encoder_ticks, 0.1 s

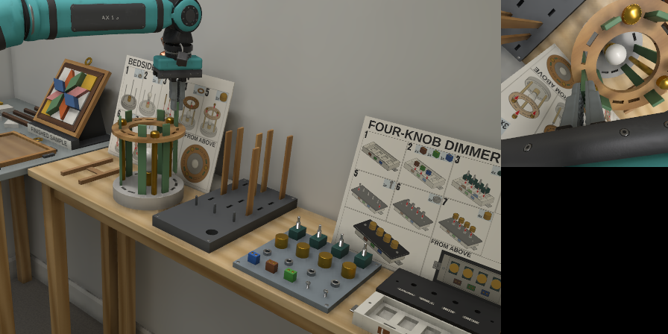R joints 21 11 79 0 90 -76, 719 -253 239, 0 1 -100, -82 58 0, 5. Camera -409 -1043 619, 83 42 -36, 47 -88 7
2289,2169,2945,2052,3076,1184,5

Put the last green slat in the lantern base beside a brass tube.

2289,2167,2970,2053,3052,1183,0
